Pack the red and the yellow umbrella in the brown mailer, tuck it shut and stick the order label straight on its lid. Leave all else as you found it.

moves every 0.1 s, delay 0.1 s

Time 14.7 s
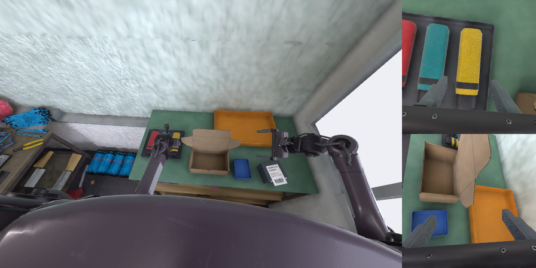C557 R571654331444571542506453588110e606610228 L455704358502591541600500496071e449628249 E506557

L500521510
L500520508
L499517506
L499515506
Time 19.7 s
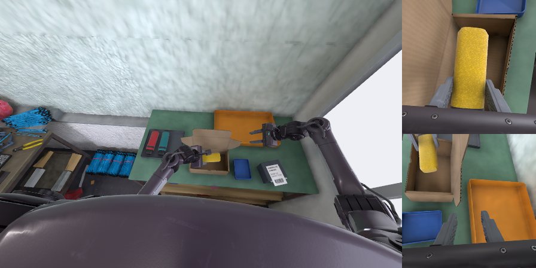C557 R569667346443577530507468595040e605606252 L508694329542586528502530405051e439628238 E506557

L515498500501507501500
hold
L499499498
hold
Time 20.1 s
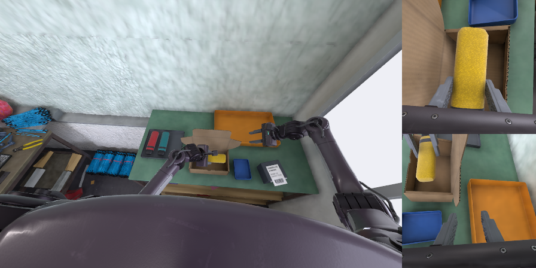C557 R569667347443577529507469595040e604606253 L514694329543587525493531405051e441628243 E506557

L499501500499500500500
L499509501495500500500
L498518503490500500500
L498523503486500501500
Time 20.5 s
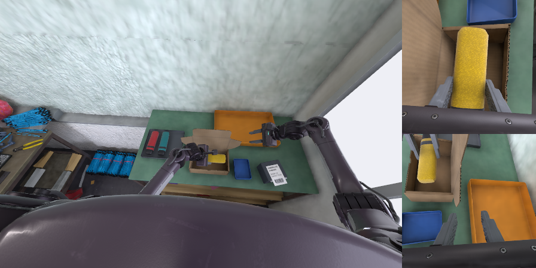C557 R569667347443577529507469595040e605606254 L514698330542588521493526404051e443628245 E506557

L499524503485500501500
R499499499 L499526502486500501500
L499527501489501501500
L499524500494501500500
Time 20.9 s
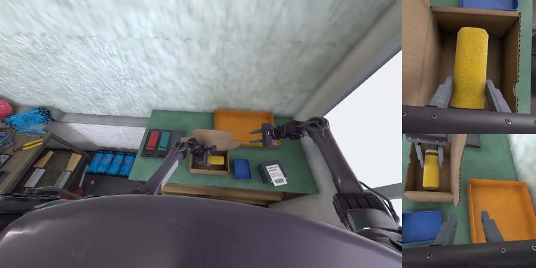C557 R569667347443577529507469595040e604606253 L514710331541591501493504400051e452626258 E506557

L499520499498500500500
L499516499
L499512499500500500519
L498506499
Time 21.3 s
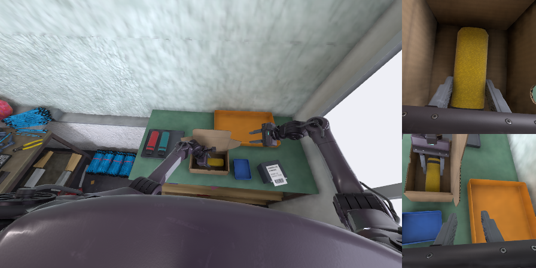C557 R569667347443577529507469595040e605606253 L514719331541591497492500400051e455623267 E506557

hold
L499499500
hold
hold
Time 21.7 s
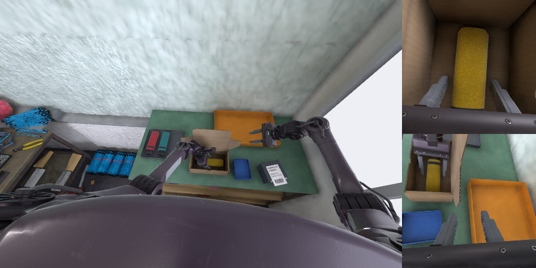C557 R569667347443577529507469595040e605606253 L514720331541591497492500400070e455623268 E506557

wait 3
L498499498
L497498498
L498498498
hold
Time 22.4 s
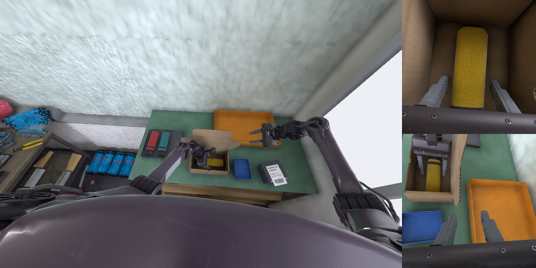C557 R569667347443577529507469595040e605606253 L514720331541591497492500400070e455623268 E506557

hold
L499499499
L499497499
L499485499
L498471498
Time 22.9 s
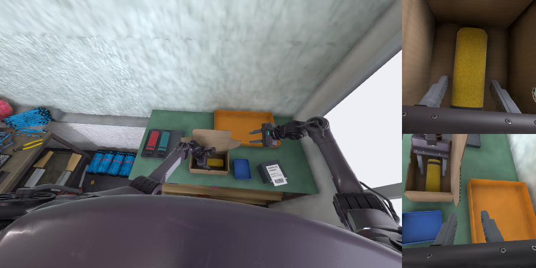C557 R569667347443577529507469595040e604606253 L514719331541591496492500400070e455623267 E506557

L493461493e498508475
L487455489500499500500e500508470
L476458489500496500500e500505471
L465467492500493500500
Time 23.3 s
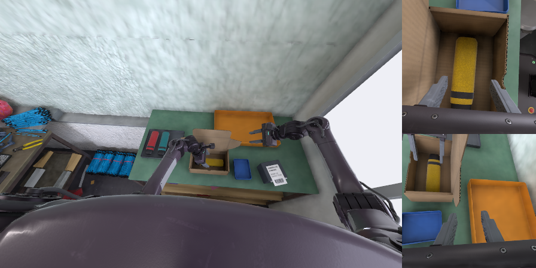C557 R569667347443577529507469595040e605606253 L510701328541591498494501400070e453627256 E506557

L455482496499489499500
L449494501499486499500
L446499503499485500500
L446500504500485500500
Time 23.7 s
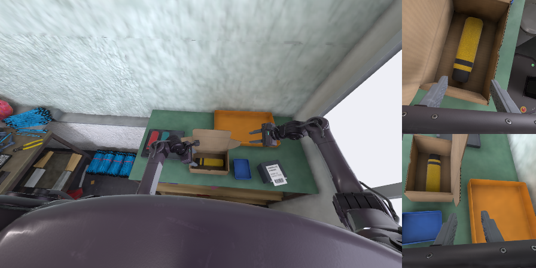C557 R569667347443577529507469595040e605606253 L490694327541591505512500401070e452628246 E506557

L447500504500484500500e494501493
L447501504500484500500e495501496
L450501507500483500500e493500499
L453502510500482500500e491500502
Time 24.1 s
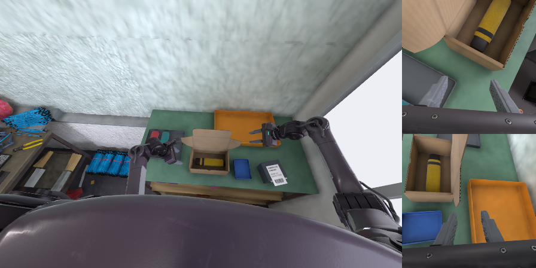C557 R569667347443577529507469595040e605606253 L466694330539591515536500407070e449628242 E506557

L459503513500482500500e492500504
L463504515500482501500
L467504516500482501500
L470504517500482500500
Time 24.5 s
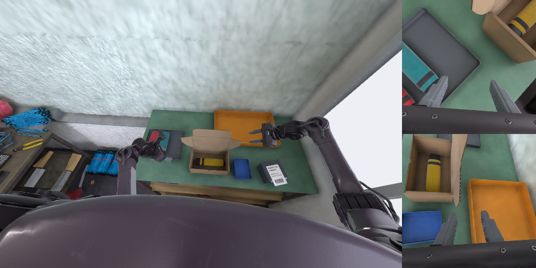C557 R569667347443577529507469595040e605606253 L449696336533591525561500420070e446628242 E506557

L471504518500482500500
L472504518500482500500
L472505517500482500500
L472505518500482501500
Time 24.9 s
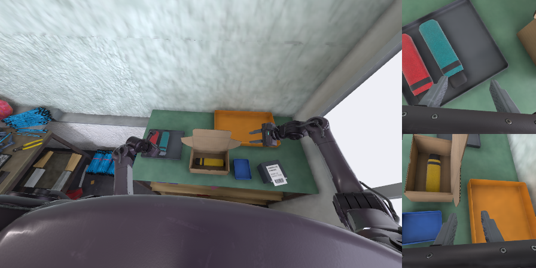C557 R569667347443577529507469595040e605606253 L436698345525591532580499440070e443628245 E506557

L472504518500482501500
L473504517501482500500
L473504517501482500500
L472505517500482501500
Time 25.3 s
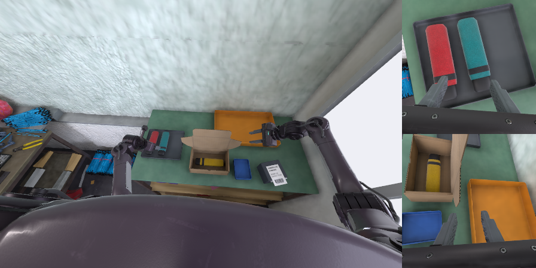C557 R569667347443577529507469595040e605606253 L424701353515591538594499465070e440628249 E506557

L474504516500483501500
L477503513500485500500
L486501507500491500500
L496500501
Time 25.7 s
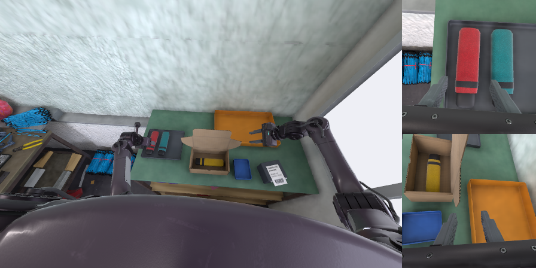C557 R569667347443577529507469595040e605606253 L413703360505591540599499488070e438627255 E506557

hold
hold
hold
hold
L501500500
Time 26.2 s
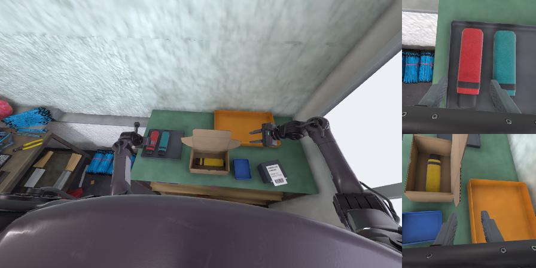C557 R569667347443577529507469595040e605606253 L413703360505591540599500489070e437627256 E506557

hold
L501499500
hold
hold
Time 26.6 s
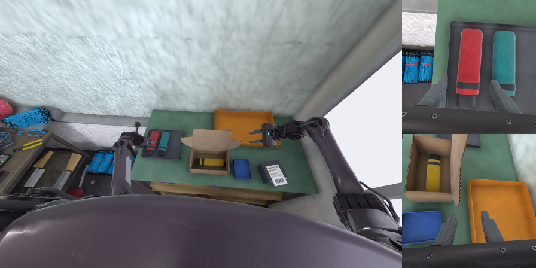C557 R569667347443577529507469595040e605606253 L413703360505591540599500489070e437626256 E506557

hold
L500508503
L500517507
L500521510
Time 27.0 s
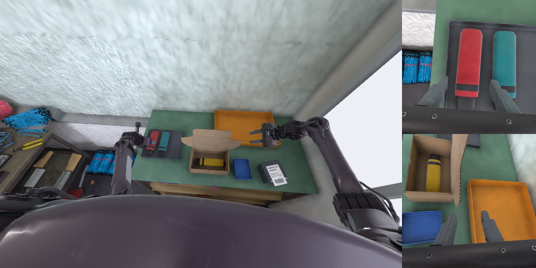C557 R569667347443577529507469595040e605606253 L414706362505591540599499489070e437626258 E506557

L500520510
L500518508
L500515506
L501514505
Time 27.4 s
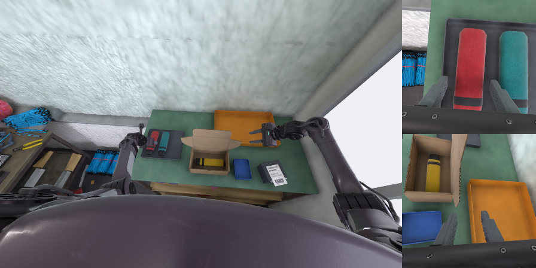C557 R569667347443577529507469595040e605606253 L414715366505591540599500489070e434623266 E506557

L501512505
L500507503
hold
hold
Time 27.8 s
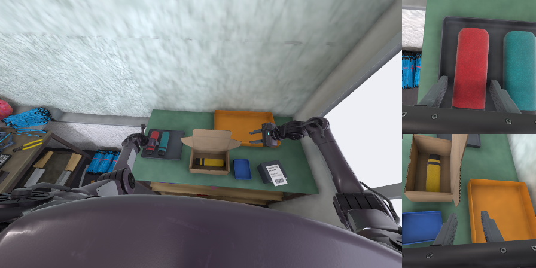C557 R569667347443577529507469595040e605606253 L414720368505591540599500489070e433620273 E506557

L501499498500500500460
L501499498500500500460
L500499499500500500460
hold
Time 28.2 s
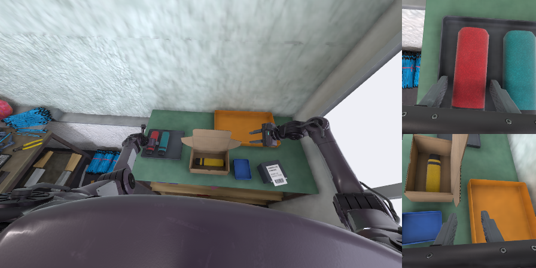C557 R569667347443577529507469595040e605606253 L414720368505591540599500489070e433620273 E506557

L500499499500500500460
L500499499501500500460
L500499499501500500490
L500499499500500500490
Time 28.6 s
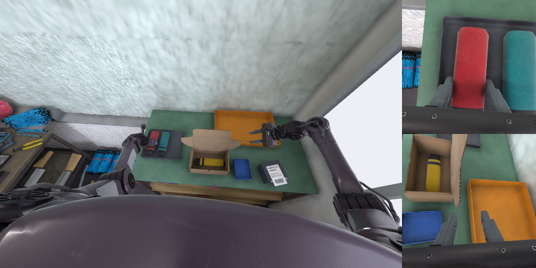C557 R569667347443577529507469595040e605606253 L414720368505591541599500489051e433620273 E506557

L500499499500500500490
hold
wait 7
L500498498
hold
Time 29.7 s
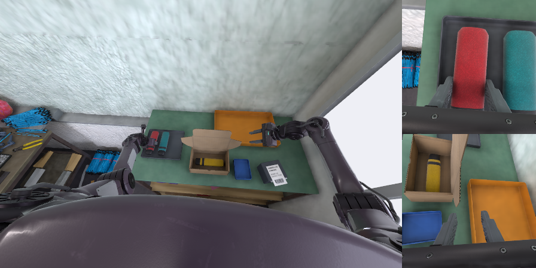C557 R569667347443577529507469595040e605606253 L414720368505591540599500489051e433620273 E506557

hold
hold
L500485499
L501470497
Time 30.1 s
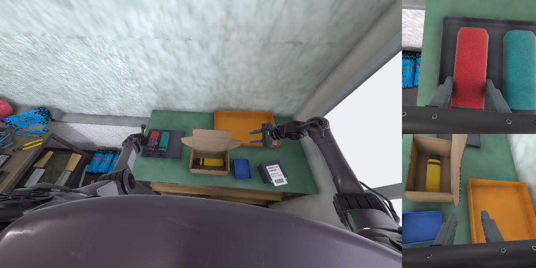C557 R570667347443577529507469595040e605606253 L414719368505591540599500489051e433620272 E506557

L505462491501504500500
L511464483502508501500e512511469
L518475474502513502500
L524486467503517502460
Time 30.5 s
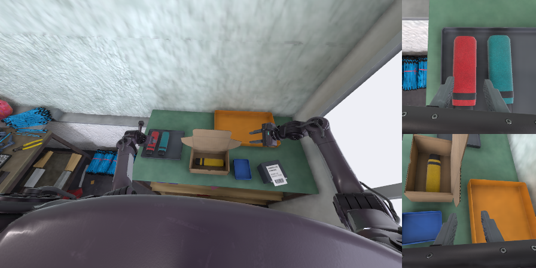C557 R570667347443577529507469595040e605606253 L418704363507591542598502481042e437626260 E506557

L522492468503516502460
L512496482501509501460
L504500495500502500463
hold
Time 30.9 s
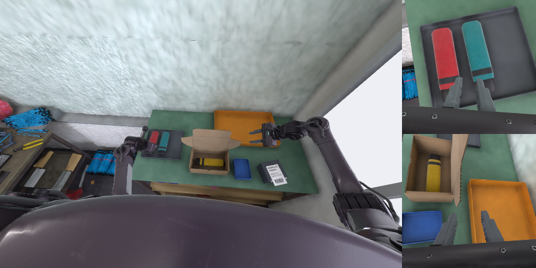C557 R569667347443577529507469595040e605606254 L425700353512590543593505464015e440628247 E506557

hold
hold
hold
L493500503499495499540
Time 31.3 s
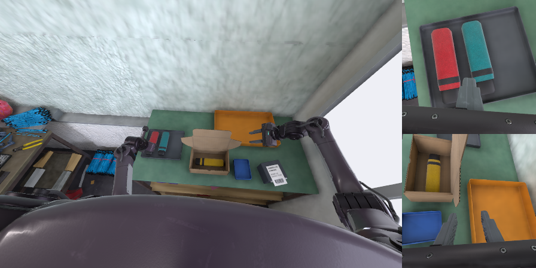C557 R569667347443577529507469595040e605606253 L425701353512590542593505464000e440628246 E506557

L486501508499490499540
L482502511498489499540
L482503510498488498540
L482502509498488498540
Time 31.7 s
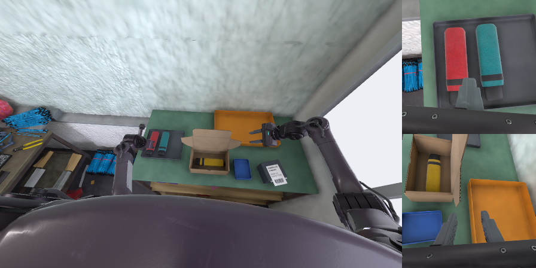C557 R569667347443577529507469595040e605606253 L419702357507591542597502478006e439628251 E506557

L484501508498490499540
L490499505499494499540
L497499500500498500530
hold
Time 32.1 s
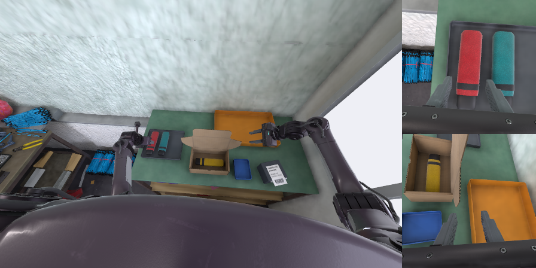C557 R569667347443577529507469595040e605606253 L414702360504591540599500490063e438627256 E506557

hold
L500508503
L501518507
L501522509
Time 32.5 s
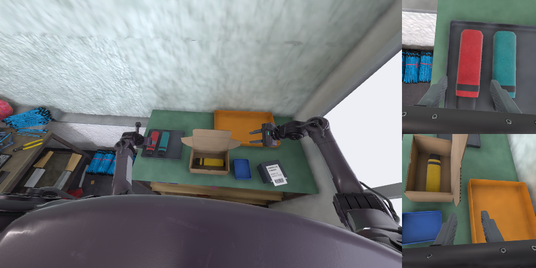C557 R569667347443577529507469595040e605606253 L414705361504591541599500490072e437626257 E506557

L501521509
L500518507
L501516506
L501514505
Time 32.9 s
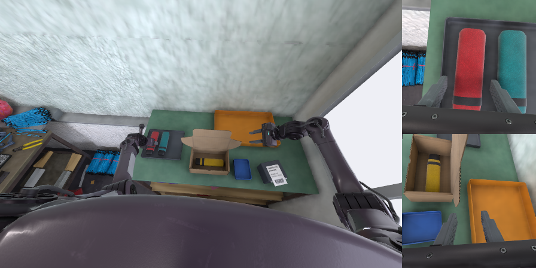C557 R569667347443577529507469595040e605606253 L414715365504591540599500490072e435624264 E506557

L500512505500500500460
L500507503500500500460
L500502501500500500460
hold
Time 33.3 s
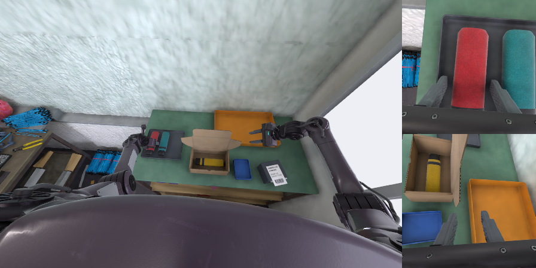C557 R569667347443577529507469595040e605606253 L415720367504591540599500490070e434621271 E506557

L500499499500500500460
L500499498500500500460
L500499498500500500490
L500499499500500500490
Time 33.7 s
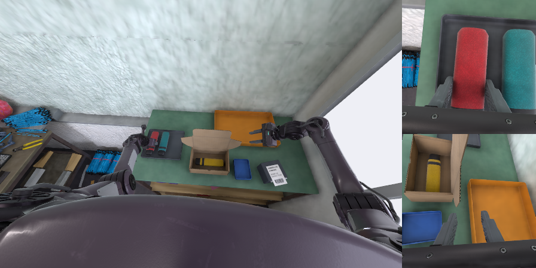C557 R570667347443577529507469595040e605606253 L415720367504591540599500490051e433621272 E506557

L500499499500500500490
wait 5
L500485499
L501470498
L505463491501504500500
L512463482502509501500
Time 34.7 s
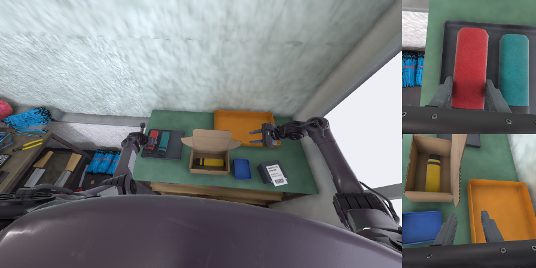C557 R569667347443577529507469595040e605606253 L415713367504592540599500490051e435623266 E506557

L518473474503513502500
L524485468503516502500
L525491465503518502500e510505466
L526492465503518502500
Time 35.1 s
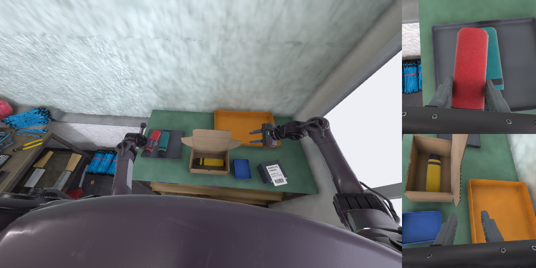C557 R569667347443577529507469595040e605606253 L422702357509590542596504472051e438628250 E506557

L526492465504518502500
L526491465504518502500
L526491465503518502500
L527492466503518502500
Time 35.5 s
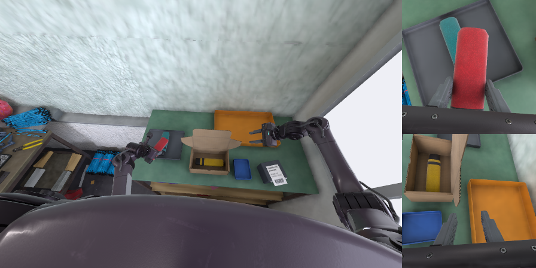C557 R569667347443577529507469595040e605606253 L434698341517588543584510447051e441628234 E506557

L530493470503518502500
L534494476503518502500
L539495483503518502500
L544496489503518502500e500498494
